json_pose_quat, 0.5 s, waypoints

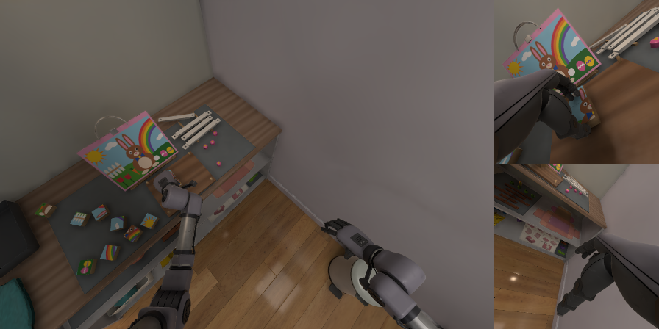R 260 -329 95, 0 0 -100, 86 52 0, 96, tips 15 -12 123, 26 105 124, 5 106 125, -16 106 122, -40 102 103. L 499 342 52, 16 15 -98, -71 -67 -22, 60, tips 15 -9 124, 24 -84 126, 5 -84 126, -11 -40 66, -27 -38 59. Base. Head 1 64. Camera 221 1 832, 43 1 -90, 2 -100 0
{"right": {"position": [0.260, -0.329, 0.095], "rotation": [0.001, 0.492, 0.871, 0.001], "gripper": 0.096, "thumb": [0.015, -0.012, 0.123], "index": [0.026, 0.105, 0.124], "middle": [0.005, 0.106, 0.125], "ring": [-0.016, 0.106, 0.122], "little": [-0.040, 0.102, 0.103]}, "left": {"position": [0.499, 0.342, 0.052], "rotation": [0.103, -0.912, 0.394, -0.043], "gripper": 0.060, "thumb": [0.015, -0.009, 0.124], "index": [0.024, -0.084, 0.126], "middle": [0.005, -0.084, 0.126], "ring": [-0.011, -0.040, 0.066], "little": [-0.027, -0.038, 0.059]}, "base": [0.000, 0.000, 0.000], "head": [0.016, 1.124]}

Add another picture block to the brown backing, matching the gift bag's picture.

{"right": {"position": [0.260, -0.329, 0.096]}, "left": {"position": [0.494, 0.343, 0.071], "rotation": [0.107, -0.913, 0.391, -0.044], "middle": [0.005, -0.085, 0.126], "ring": [-0.011, -0.040, 0.065]}}
